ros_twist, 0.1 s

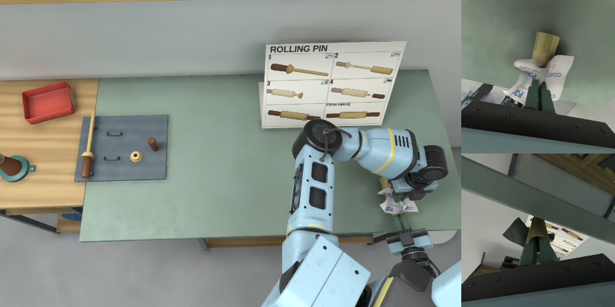R 427 104 41, 71 68 -19, -65 53 -55, 7. L 455 128 67, -13 -14 -98, 69 -73 1, 3. Base. Camera -76 362 1097, 29 23 -93, 63 -78 0

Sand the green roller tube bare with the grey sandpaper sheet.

right_twist: {linear: {x: 0.000, y: 0.000, z: 0.000}, angular: {x: 0.00, y: 0.00, z: 0.00}}
right_gripper: {position: 0.022}
left_twist: {linear: {x: 0.000, y: 0.000, z: 0.000}, angular: {x: 0.00, y: 0.00, z: 0.00}}
left_gripper: {position: 0.006}
cmd_vel: {linear: {x: 0.000, y: 0.000}, angular: {z: 0.00}}
